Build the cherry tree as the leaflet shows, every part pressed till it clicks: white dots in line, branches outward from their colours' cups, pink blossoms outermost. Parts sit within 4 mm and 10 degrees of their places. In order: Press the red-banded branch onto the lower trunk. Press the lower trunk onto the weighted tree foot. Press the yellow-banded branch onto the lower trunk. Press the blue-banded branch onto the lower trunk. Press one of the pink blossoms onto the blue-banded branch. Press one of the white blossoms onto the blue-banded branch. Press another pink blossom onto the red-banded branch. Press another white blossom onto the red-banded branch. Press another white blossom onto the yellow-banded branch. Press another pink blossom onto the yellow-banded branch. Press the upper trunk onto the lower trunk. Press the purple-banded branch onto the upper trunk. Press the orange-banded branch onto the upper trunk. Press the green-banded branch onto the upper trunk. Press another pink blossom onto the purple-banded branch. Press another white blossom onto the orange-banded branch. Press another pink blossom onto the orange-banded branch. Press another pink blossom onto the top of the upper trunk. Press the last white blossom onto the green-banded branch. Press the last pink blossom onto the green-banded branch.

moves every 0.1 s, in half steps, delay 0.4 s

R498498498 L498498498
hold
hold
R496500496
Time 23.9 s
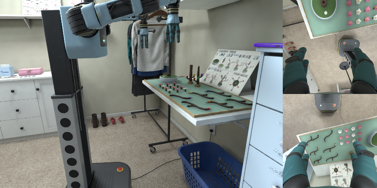C516 R547498512500600501496499600112t519434631i519566631m481566631r481434631e509460447 L508508610500600500504500400112t519566631i519434631m481434631r481566631e432452620

hold
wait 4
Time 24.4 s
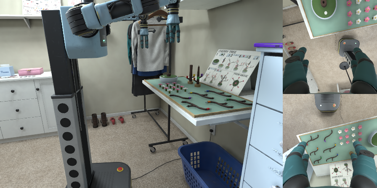C516 R547498512500600500496500600112t519434631i519566631m481566631r481434631e509460447 L508508610500600500504500400112t519566631i519434631m481434631r481566631e432453620

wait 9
R496500494t500501500i500499500m500499500r500501500 Lt500499500i500501500m500501500r500499500
R489506475t500512500i500488500m500488500r500512500 Lt500488500i500512500m500512500r500488500
R480514453502498500500
R467522425502496500500t500511500i500489500m500489500r500511500 L496498496t500489500i500511500m500511500r500489500
R460526404502496502500t500510499i500490499m500490499r500510499 Lt500489500i500511500m500511500r500489500
R453530390502496504500t500511498i500490500m500490500r500510500 Lt500489498i500511500m500511500r500489500
R449532388502496504500t500511493i500489495m500489495r500511495 Lt500489494i500511496m500511496r500489496
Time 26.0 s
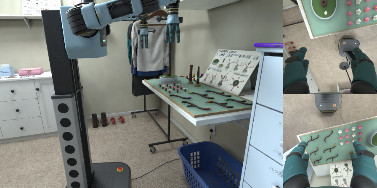C516 R545499509500600501496499600098t519443632i519558632m481558632r481442632e509460442 L508508611500600500504500400099t519557632i519442632m481442632r481558632e432453620

R447532390500496504500t500515486i500488489m500488489r500511489 Lt500487486i500511490m500511490r500489490
R445532391500496504500t500516483i500485484m500485484r500515484 Lt500484483i500515484m500515484r500485484
R443532391t500513486i500485484m500485484r500515484 Lt500487486i500515484m500515484r500485484
R439532391t500508491i500488488m500488488r500512488 Lt500490490i500512487m500512487r500488487
R435532393498502502500t500503497i500493492m500493492r500508492 Lt500492495i500509491m500509491r500491491
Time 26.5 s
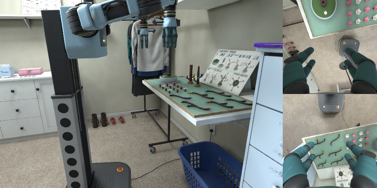C516 R536506487500600503493497600066t519460625i519542628m481542628r481458628e507465416 L508508610500600500504500400066t519540626i519457628m481457628r481542628e432453620

R432530397t500502498i500497496m500497496r500503496 Lt500493497i500508494m500508494r500492494
R432530405496504500500r500502498 Lt500497499i500507497m500507497r500493497
R436528417496506500500t500505497i500494498m500494498r500506498 Lt500498500i500502499m500502499r500498499
R445522434t500500499i500499500m500499500r500501500 Lt500499499i500502499m500502499r500498499
R458516450498504502500t500499500i500500499m500500499r500499499 Lt500495498i500506497m500506497r500494497
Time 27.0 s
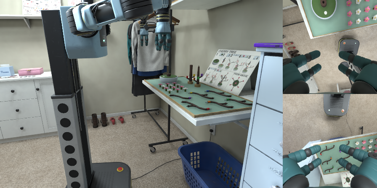C516 R525512466499600503492497600036t519474611i519526611m481526611r481474611e494470393 L508508610500600500504500400033t519524610i519474611m481474611r481526611e432453620

R475508471498502502500i500502500m500502500 Lt500498498i500504498m500504498r500496498
R489504485r500498500 Lt500500501i500501500m500501500r500499500
Lt500502501
hold
hold
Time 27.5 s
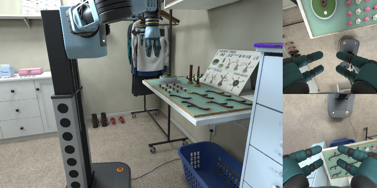C516 R514517451500600502495498600033t519475609i519524610m481524610r481476610e481473381 L508508610500600500504500400022t519519608i519481608m481481608r481519608e432453620

hold
hold
R496498498 L496498498
L494498498
R496498498
hold
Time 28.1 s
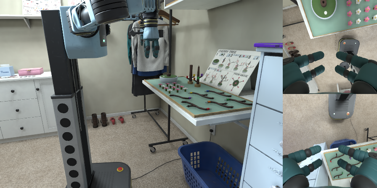C516 R513517450500600501496499600034t519475609i519525610m481525610r481474610e481473381 L508508610500600500504500400023t519520609i519481609m481481609r481519609e432453620

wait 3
L498502496498500500500
L500512490492500498500e504522508
L505528480484502497500e505546516
L514546463476504497500e513570523
L525562439468508497500e529588523
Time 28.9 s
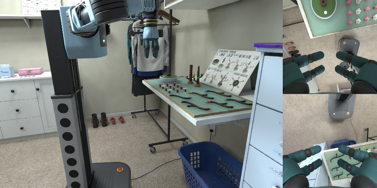C516 R513517450500600501496499600034t519475609i519525610m481525610r481474610e481473381 L508508610500600500504500400023t519520609i519481609m481481609r481519609e432452620

L538570408464516496500e549608522
L550568370460526494500
R498500498 L557558332462536494500e600618498
L559542300468548495500e627602480
L552524276478558493500e652572459
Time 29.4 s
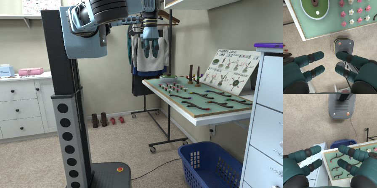C516 R513517450500600501496499600034t519475609i519525610m481525610r481474610e481473381 L512518600501598481500481402023t519520609i519481609m481481609r481519609e436467624

L538506265490568490500e665540439
L518494273503570488500e666502421
L499488294515570485500e654472409
L484488325525566481500e634446402
L476492361533560477500e612430401
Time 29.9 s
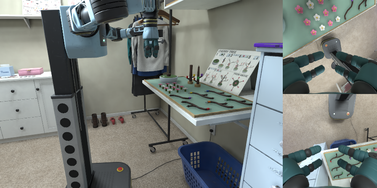C516 R513517450500600501496499600034t519475609i519525610m481525610r481474610e481473381 L523527563495592462470462412023t519520609i519481609m481481609r481519609e463488619

L474498397535550478500e586428404
L479502431533540479500e562428415
L486502457527530483500e539444438
L491502478519518487500e522460459
L494500490510510492500e511478476
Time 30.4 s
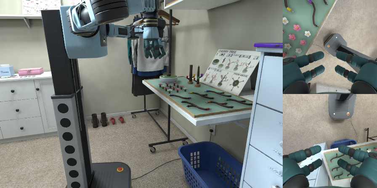C516 R513517450500600501496499600034t519475609i519525610m481525610r481474610e481473381 L522526522491598485425484436023t519520609i519481609m481481609r481519609e492477598

hold
hold
hold
hold
hold
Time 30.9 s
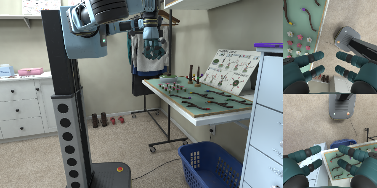C516 R513517450500600501496499600034t519475609i519525610m481525610r481474610e481473381 L521527516499600500416499447023t519520609i519481609m481481609r481519609e498469589

hold
L500500504
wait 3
L496514502
L496532500
L496548500
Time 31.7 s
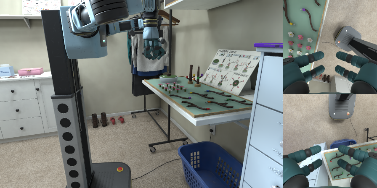C516 R513517450500600501496499600034t519475609i519525610m481525610r481474610e481473381 L521527516499600500415499447023t519520609i519481609m481481609r481519609e498469589

L496556502
L496550502
L496540502
L498524502
hold
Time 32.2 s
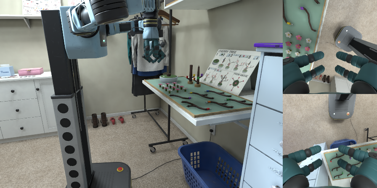C516 R513517450500600501496499600034t519475609i519525610m481525610r481474610e481473381 L521534516498600500415498447023t519520609i519481609m481481609r481519609e498472589

hold
hold
hold
B504496500
B510488501
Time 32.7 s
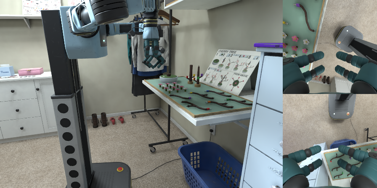C516 R513517450500600501496499600034t519475609i519525610m481525610r481474610e481473381 L521539516498600500415498447023t519520609i519481609m481481609r481519609e498475589

B517478503
B524470504
L502500490 B530463504
B535457504
B538453505
B541450505
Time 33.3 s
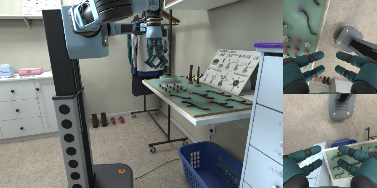C516 R520517443500600500495500600034t519475609i519525610m481525610r481474610e489473374 L527539510499600499416498446023t519520609i519481609m481481609r481519609e505475581

B542448505
B542447506
B541449506
B539452505
B535457504
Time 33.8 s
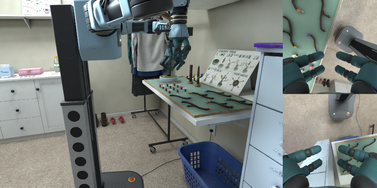C516 R543517420500600501493499600034t519475609i519525610m481525610r481474610e513473350 L549539487499600499417499445023t519520609i519481609m481481609r481519609e525475559

B530463504
B524470503
B518478502
B511487502
hold
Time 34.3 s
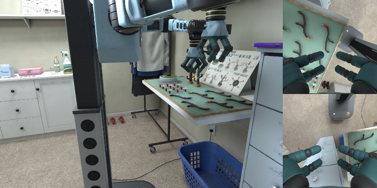C516 R565518398499600501491499600034t519475609i519525610m481525610r481474610e536473329 L570539465498600500418499443023t519520609i519481609m481481609r481519609e544475537

hold
hold
hold
hold
hold
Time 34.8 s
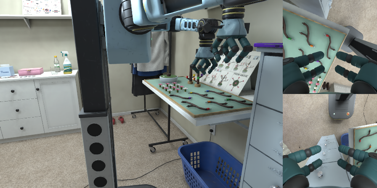C516 R571517393499600501491499600034t519475609i519525610m481525610r481474610e542473323 L575539460499600500418499443023t519520609i519481609m481481609r481519609e549474532

hold
hold
hold
R498506502e502508502 L498506502e502508498
R498520500e502522502 L498522500e500522498
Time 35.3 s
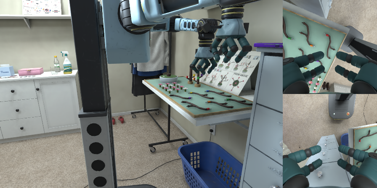C516 R571517393499600501491499600034t519475609i519525610m481525610r481474610e542473323 L575539460498600500418498443023t519520609i519481609m481481609r481519609e549475532

R498540500e502540502 L498540500e500542498
R498554500e502554502 L498554500e500554498
R498558502e502560502 L498558502e500560500
R498554502e502558502 L498554502e500558500
R498540502e502544502 L498540502e502546498
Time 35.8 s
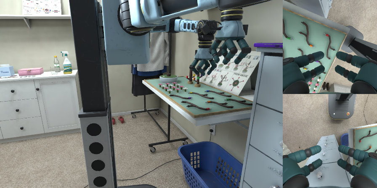C516 R571521393500600501491499600034t519475609i519525610m481525610r481474610e542476323 L575543460499600500418499443023t519520609i519481609m481481609r481519609e549478531

hold
hold
R496502500
hold
hold
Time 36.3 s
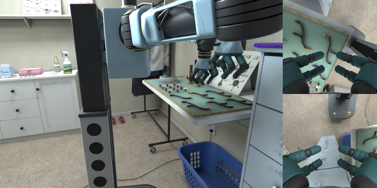C516 R571531393500600501491499600034t519475609i519525610m481525610r481474610e542487323 L575553460498600500418499443023t519520609i519481609m481481609r481519609e549488532

hold
L498528500
L496556500
L494586502
L494596502500502498500
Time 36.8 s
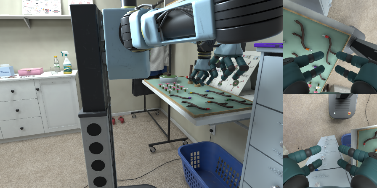C516 R571531393500600501491499600034t519475609i519525610m481525610r481474610e542487323 L575553460499600500418499443023t519520609i519481609m481481609r481519609e549488532

L494588502
L496568502
L496540502
hold
hold
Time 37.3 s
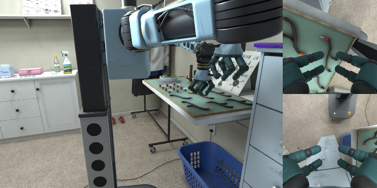C516 R571531393500600501491499600034t519475609i519525610m481525610r481474610e542487323 L575571460499600500418499443023t519520609i519481609m481481609r481519609e550496530

L498500500
hold
L498502500
L498514500
L498530500
L500542500500500498500
L500548500
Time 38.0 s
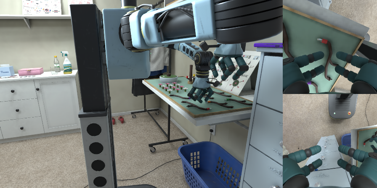C516 R571531393500600501491499600034t519475609i519525610m481525610r481474610e542487323 L575574460499600500418499443023t519520609i519481609m481481609r481519609e550498530

L498542500
L496532500
L498518500
hold
hold
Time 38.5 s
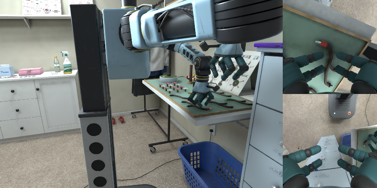C516 R571531393500600501491499600034t519475609i519525610m481525610r481474610e542487323 L575583460499600500418500443023t519520609i519481609m481481609r481519609e551503528

Lt500500501i500499501m500499501r500501501
hold
Lt500496501i500504501m500504501r500496501
hold
Lt500495500
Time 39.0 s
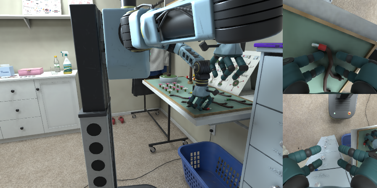C516 R570531393500600501491499600034t519475609i519525610m481525610r481474610e542487323 L575585460500600500418500443023t519520608i519480608m481480608r481519608e551503528

Lt500495500i500505500m500505500r500495500
Lt500495500i500505500m500505500r500495500
Lt500495500
R498498502 Lt500495500i500505500m500504500r500496500
Lt500496501i500504501m500504501r500496501
Lt500501501i500499501m500500501r500496501
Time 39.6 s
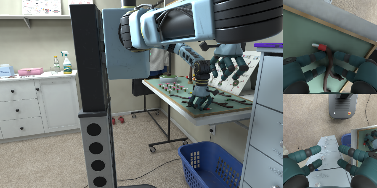C516 R571531393500600501491499600034t519475609i519525610m481525610r481474610e542487323 L575585460500600500418500443012t519513609i519486609m481485609r481514609e551503527

Lt500498498i500504497m500504497r500497497
Lt500492493i500512490m500512490r500489490
Lt500487489i500519483m500519483r500483483
Lt500487489i500519483m500519483r500482483
Lt500488491m500517485r500483485
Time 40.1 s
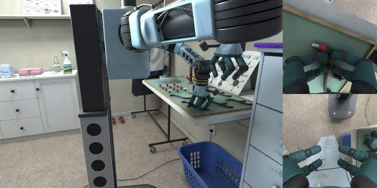C516 R570531393500600501491499600034t519475609i519525610m481525610r481474610e542487323 L575585460500600500418500443006t519511609i519488609m481488609r481511609e551503527

Lt500489491i500517485
L498504502
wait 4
L498500502
L498478502
L498452504498498502500
L500434508490494510500
L499434514481488519500
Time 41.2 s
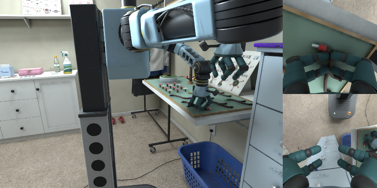C516 R571531393500600501491499600034t519475609i519525610m481525610r481474610e542487323 L575585460500600500417500444001t519508607i519491607m481491607r481509606e551504527

L501444518475484527500
L501452520473480529500
L501456520473480529500
L499460520473480529500
L499462520473480531500
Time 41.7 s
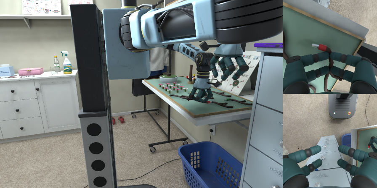C516 R571531393500600501491499600034t519475609i519525610m481525610r481474610e542487323 L575574461492599491421488439000t519508606i519491607m481491606r481509606e548500533

L499464522473480531500
L501464522471480531500
L499464522471480529500
L499466522471480529500
L499466522473482529500e479506519
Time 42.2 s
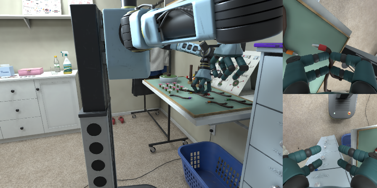C516 R571531393500600501491499600034t519475609i519525610m481525610r481474610e542487323 L575565465473591468437459434000t519508606i519491607m481491606r481509606e542501541

L499466522473482529500e481508515
L499468522473482529500e481506515
L497468522471480529500
L497468522471480529500
L497468524471480531500
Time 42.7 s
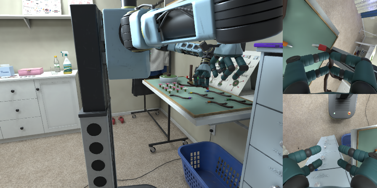C516 R571531394500600501491499600034t519475609i519525610m481525610r481474610e542487323 L575556470461573444461431439000t519508606i519491607m481491606r481509606e536503546

L499468524471482531500
L499468522471482529500
L497468522471482529500
L497470522473480529500
L497470522471480529500
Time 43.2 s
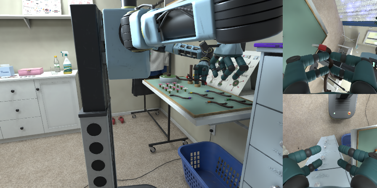C516 R571531394500600501491499600034t519475609i519525610m481525610r481474610e542487323 L575549474458552426484415450000t519508606i519491607m481491606r481509606e531505550

L497470522471482529500
L499470522471482529500
L497472520473484529500
L497474518475484527500
L497478514479486521500
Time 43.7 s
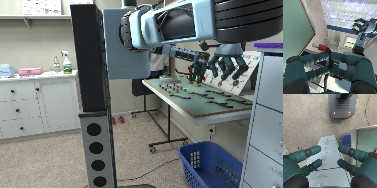C516 R571531394500600501491499600034t519475609i519525610m481525610r481474610e542487323 L575542478461525411509405469000t519508606i519491607m481491606r481509606e526508552

L497484512483490515500
L498490506490494510500
Lt500490492i500517484m500516486
hold
hold
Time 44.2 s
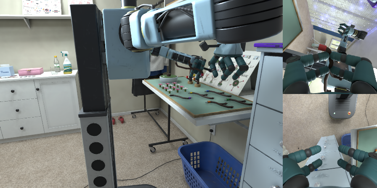C516 R571531394500600501491499600034t519475609i519525610m481525610r481474610e542487323 L575536482469503405528405488000t519508606i519491607m481491606r481509606e522510554

hold
hold
hold
L496498498
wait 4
B500504503
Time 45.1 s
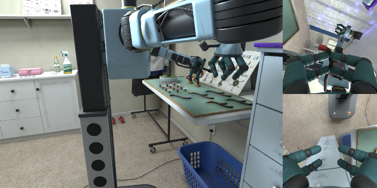C516 R571531394500600501491499600034t519475609i519525610m481525610r481474610e542487323 L575536482470500405530405491000t519508606i519491607m481491607r481509607e521510554

B501512509
L498500502 B502522515
B503530521
B504538527
B504545532
B504552536
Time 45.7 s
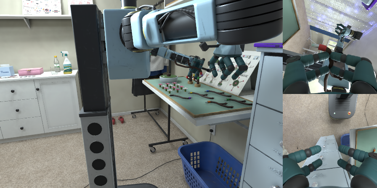C516 R572531402499600501488499599034t519475609i519525610m481525610r481474610e545487330 L573535491473500404531405491000t519508606i519491607m481491607r481509607e518510560

B504557540
B504562544
B504565547
B504567548
B504568548
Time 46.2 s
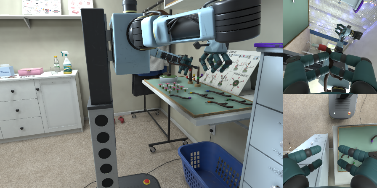C516 R574531442499600501475499597034t519475609i519525610m481525610r481474610e556487363 L564536529486500401532405495000t519508606i519491607m481491607r481509607e502510589

B504569548
B505567548
B505564546
B504561543
B503556539
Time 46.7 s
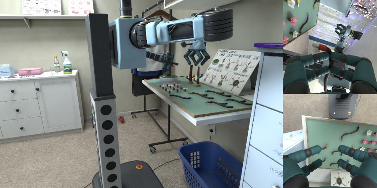C516 R569531495499600500458499591034t519475609i519525610m481525610r481474610e565487414 L543536580504500400532405501000t519508606i519491607m481491607r481509607e472510626

Lt500490493r500483484 B504550536
B504543531
B503536526
B502528520
B502519514
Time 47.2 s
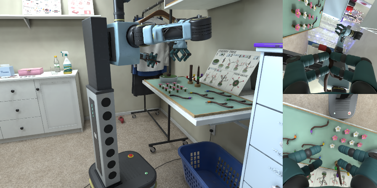C516 R558531535499600500446500584034t519475609i519525610m481525610r481474610e566487459 L521536615518500402531405506000t519508606i519491607m481491607r481509607e441510654

B501510507
hold
hold
hold
hold
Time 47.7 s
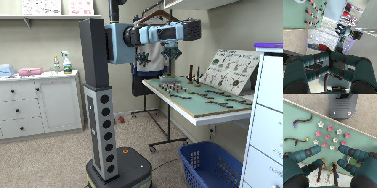C516 R551531554499600500441500580034t519475609i519525610m481525610r481474610e564487478 L509536631524500403531405508000t519508607i519491607m481491607r481509607e426510665

hold
hold
hold
hold
Re502510502
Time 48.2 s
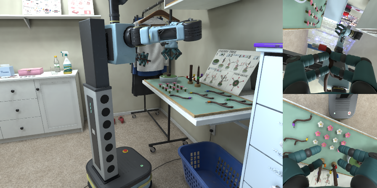C516 R552531553499600500441499580034t519475609i519525610m481525610r481474610e564487478 L509536631524500403531405508000t519508607i519491607m481491607r481508607e426511665

Re504522506
Re506536510
Re505544512 Le500506498
Re503546512
Re501544514
